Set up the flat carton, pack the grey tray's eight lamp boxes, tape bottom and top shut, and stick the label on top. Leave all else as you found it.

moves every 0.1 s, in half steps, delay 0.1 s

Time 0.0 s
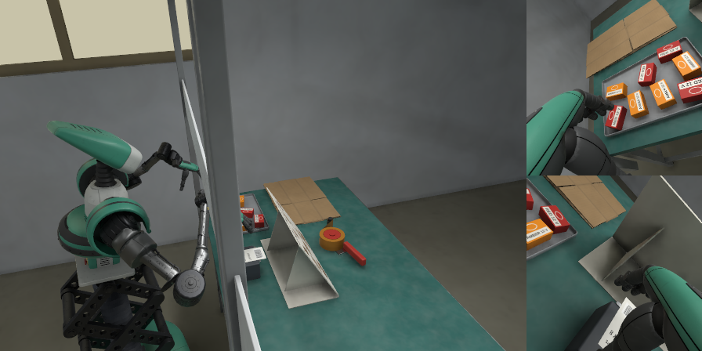C526 R459721565500600499588501547096t515488623i521606624m504606625r487607622l472604602e431708476 L405707645500600500412500453096t515512623i521394624m504394625r488393622l472396602e323707669

hold
R500496493502488499500 L498486501498512494500e479484508
R500488480506470498500 L498466504498532487500e449468515
R500482470508456497500 L496450505496546481500e438470511
R501480467509450496500 L495444504493550478500e449490498
R499482468510450497500 L495446506493550478500e466512491
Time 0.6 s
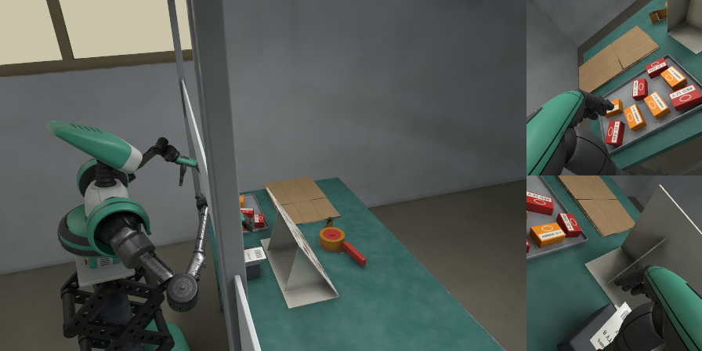C526 R459718560501600504572496569096t515488623i521606624m504606625r487607622l472604602e426702464 L405699646510599496403509479096t515512623i521394624m504394625r488393622l472396602e313702670

R502480469510452497500 L498448507493550478500
R502480469510452497500 L499450508495548479500
R502480469510452497500 L499448508495548479500
R502482469510452497500 L498448507495550479500
R505480469509452496500 L498448507495550479500
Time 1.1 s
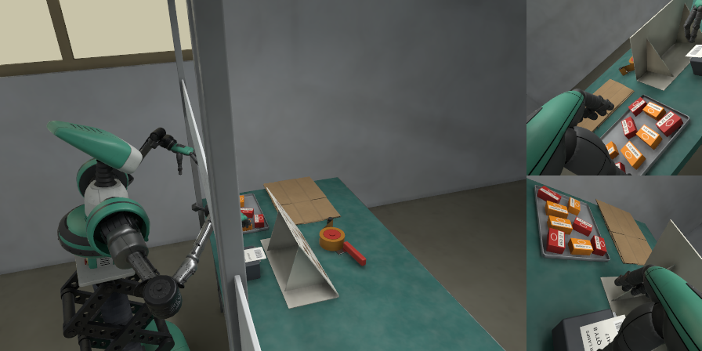C526 R460713553500599513536487592096t515488623i521606624m504606625r487607622l472604602e418691450 L405685647524596483406528521096t515512623i521394624m504394625r488393622l472396602e314707668

R505482469509452496500 L499450506495550479500
R502482469510450497500 L500450507495548479500
R502484469510450497500 L500450507495548479500
R502482469509450496500 L501450504495550479500
R502482469508452497500 L501450504495550479500
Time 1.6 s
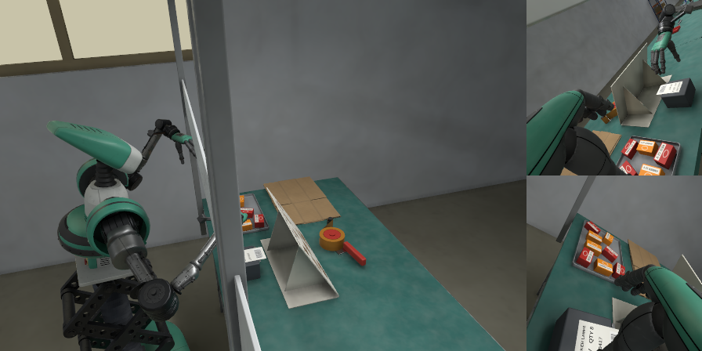C526 R460708546496597522494478597096t515488623i521606624m504606625r487607622l472604602e417695451 L405672648530589466431545557096t515512623i521394624m504394625r488393622l472396602e326706669

R502482469508452497500 L502450506495550479500
R501486477506462498500 L501462504497538485500
R500494490
hold
L497500500
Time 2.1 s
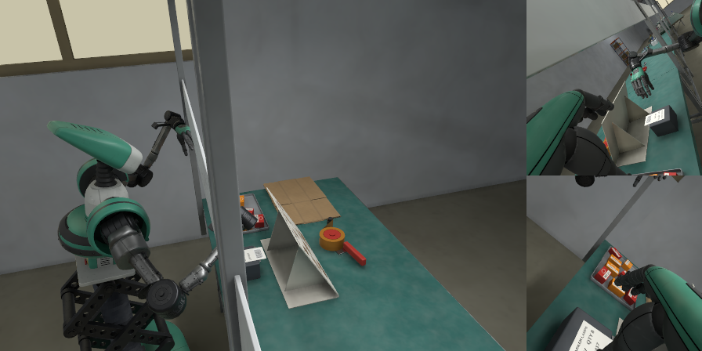C526 R461706541492596525469473591096t515488623i521606624m504606625r487607622l472604602e420697455 L405665648529585456453553571096t515512623i521394624m504394625r488393622l472396602e336702669

hold
hold
B499500500
L500500500499500498500 B491502500
B476506500
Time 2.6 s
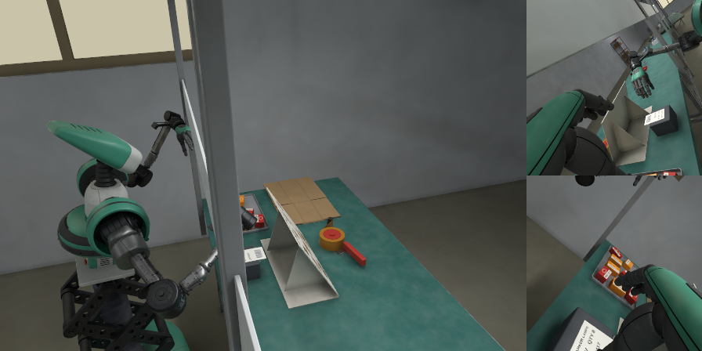C526 R460706541491596525470474592096t515488623i521606624m504606625r487607622l472604602e419697455 L405665648529585456453553571096t515512623i521394624m504394625r488393622l472396602e335703669

B461510500
L482492496 B450513499
B445515499
B445515499
B452512500
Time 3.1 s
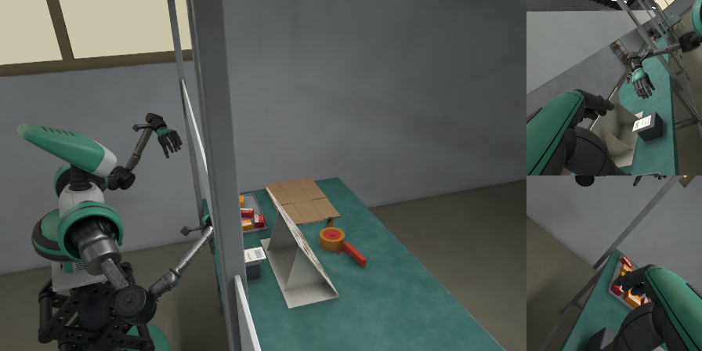C526 R434705535492597525470474592096t515488623i521606624m504606625r487607622l472604602e394697449 L379664642530585456454553571096t515512623i521394624m504394625r488393622l472396602e311703663

B463509500
B477506500
B491504499
B498505499
B500510498
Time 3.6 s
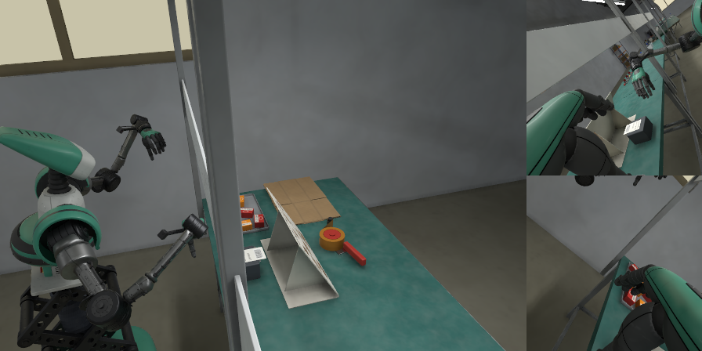C526 R424706532492596525470474592096t515488623i521606624m504606625r487607622l472604602e383697446 L369664639530585456454553571096t515512623i521394624m504394625r488393622l472396602e300703661

B498517496
L490496503500500500500 B498523494
B497529493
B497535492
B497540490
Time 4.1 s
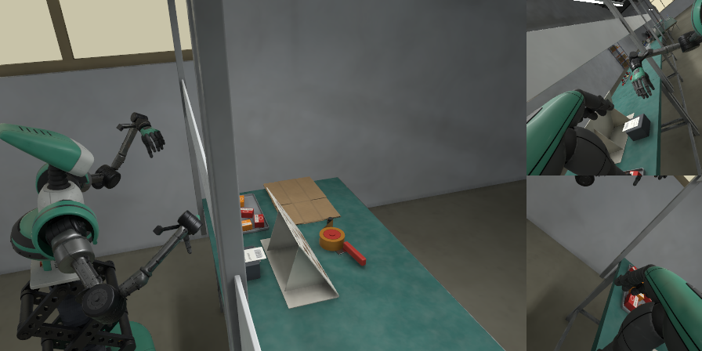C526 R417706539492596525472474592096t515488623i521606624m504606625r487607622l472604602e377697453 L364664647529585455455553572096t515512623i521394624m504394625r488393622l472396602e297702668

B497545489
B496549488
B495553487
B495557486
B495560485
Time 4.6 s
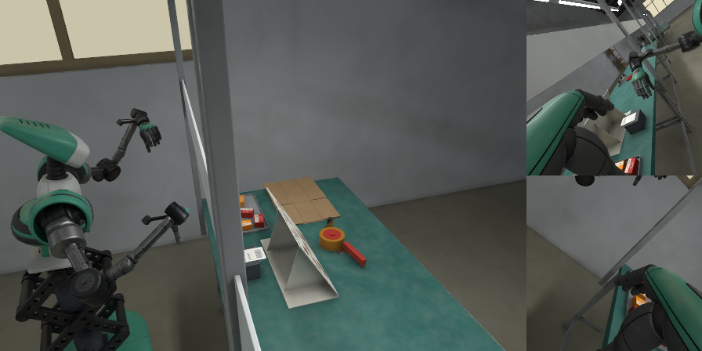C526 R403706557494596526476474593096t515488623i521606624m504606625r487607622l472604602e356697474 L355664667526585454458553574096t515512623i521394624m504394625r488393622l472396602e288703693

B495562485
B495564485
L500500500 B495565484
B494566483
B494566484
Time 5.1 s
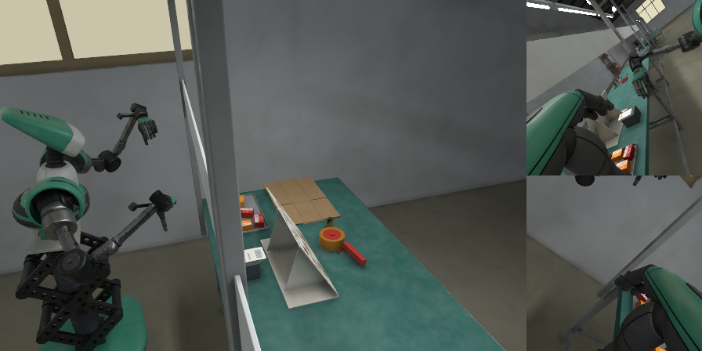C526 R386706579495597526481474595096t515488623i521606624m504606625r487607622l472604602e335697499 L345665692524585453462553576096t515512623i521394624m504394625r488393622l472396602e279703722

B495565484
B495563485
B495562485
B495559486
B495556486
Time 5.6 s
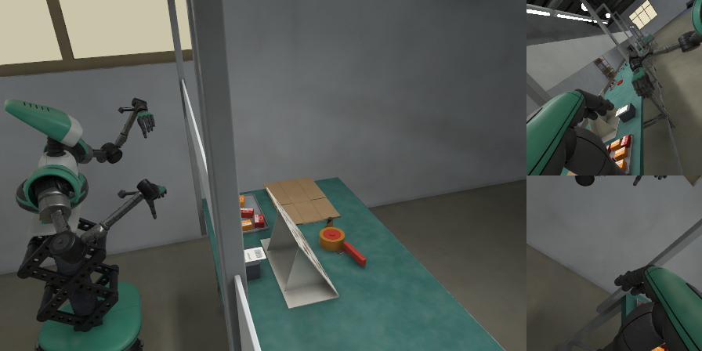C526 R371706602496597526487474596096t515488623i521606624m504606625r487607622l472604602e316697524 L336665717521585451467553578096t515512623i521394624m504394625r488393622l472396602e272703750

B495552487
B496549488
B496544489
R502500499500498500500 B497539491
R500500497 B497533492
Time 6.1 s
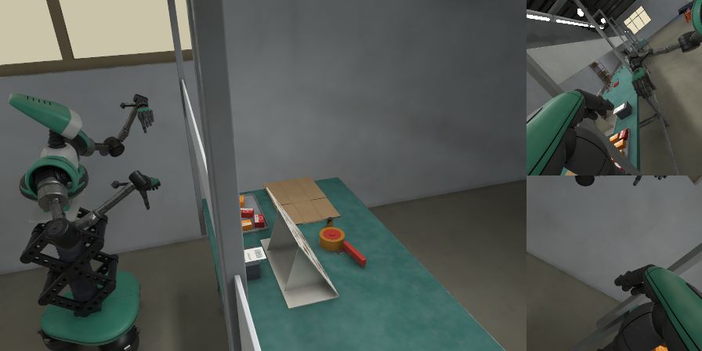C526 R360706620498597526490474596096t515488623i521606624m504606625r487607622l472604602e302697544 L330665736519585450470553579096t515512623i521394624m504394625r488393622l472396602e267703772

B498528493
B498522494
B499516496
B499509498
hold
